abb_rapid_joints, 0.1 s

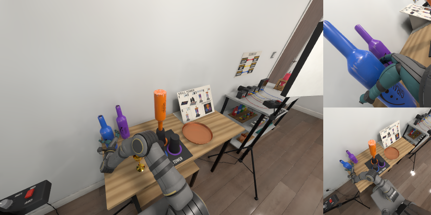R joints -7 59 33 95 34 -82 51, 629 207 137, 92 39 1, 39 -92 0, 81, tips 13 -16 100, 17 95 101, 3 96 102. Torso joints 454. Base. Camera 18 118 705, 73 -39 -56, -47 -88 0
MoveAbsJ [-6.6,58.8,32.6,95.2,34.1,-81.6,51.1], vmax, fine, tool0;
g_MoveTo 80.6;
Set_thumb [12.6,-16.4,99.6];
Set_index [17.4,94.9,100.7];
Set_middle [3.3,95.6,102.0];
Set_torso [454.4];
Set_base [0.0,0.0,0.0];

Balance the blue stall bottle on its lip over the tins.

MoveAbsJ [-7.0,59.7,32.4,93.1,34.0,-80.5,50.3], vmax, fine, tool0;
Set_thumb [12.7,-16.5,99.6];
Set_index [17.6,95.6,100.4];
Set_middle [3.4,94.8,102.8];
